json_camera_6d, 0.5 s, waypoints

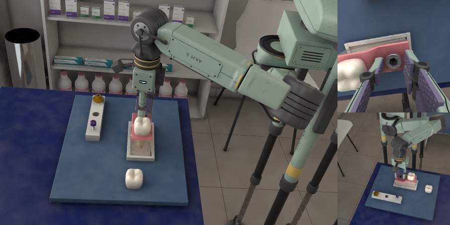R -69 -4 1002, -11 78 62, 13 -61 79, 33. Camera 725, 11 -78 -62
{"arm": {"position": [-0.069, -0.004, 1.002], "rotation": [-0.986, -0.161, 0.033, 0.126, -0.606, 0.786], "gripper": 0.033}}

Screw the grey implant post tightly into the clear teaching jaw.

{"arm": {"position": [-0.070, -0.002, 1.003], "rotation": [-0.722, 0.366, -0.587, -0.683, -0.510, 0.523], "gripper": 0.030}}
